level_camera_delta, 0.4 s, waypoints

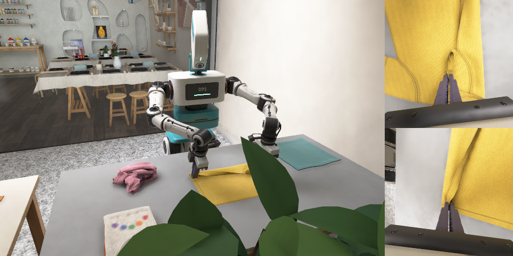R 13 675 1036, -12 93 36, 29 37 -88, 4. L 343 673 1062, -3 100 8, -32 -8 94, 4. Base. Camera 1478, 0 38 92, 100 0 0

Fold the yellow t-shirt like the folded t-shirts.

R500501500500500500517 L500500500500500500516 B500500500
